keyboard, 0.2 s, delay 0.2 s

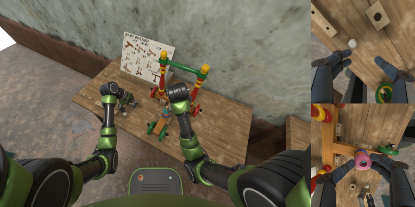R 97 627 376, -1 100 -1, -18 -1 -98, 31, tips 0 -25 145, 12 23 146, -12 22 146. L -182 742 435, -4 100 -1, 95 4 32, 50, tips 0 34 145, 12 -33 147, -12 -33 147. Base. Head 0 57. Camera 841, 0 84 54, 100 0 0

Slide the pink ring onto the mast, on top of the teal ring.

R> a5 f5 w2 x15 L> a5 f11 k1
